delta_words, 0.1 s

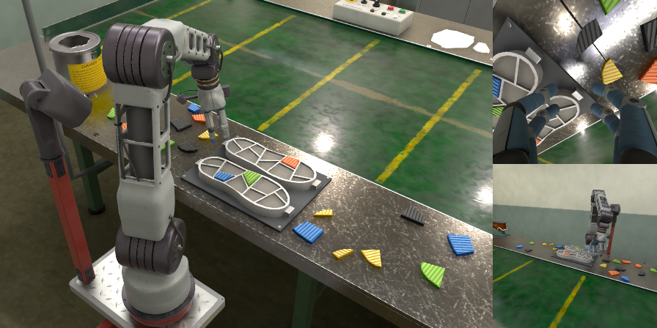R -68 805 1162, 14 99 2, -20 1 98, 51, tips 18 -33 146, 18 33 146, -18 33 147, -18 -33 146. Camera 879, 1 62 78, 100 -2 0

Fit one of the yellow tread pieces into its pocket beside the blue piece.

R left 12 down 9 away 54 ccw 15 open 1t500500500i500500500m500499500r500501500
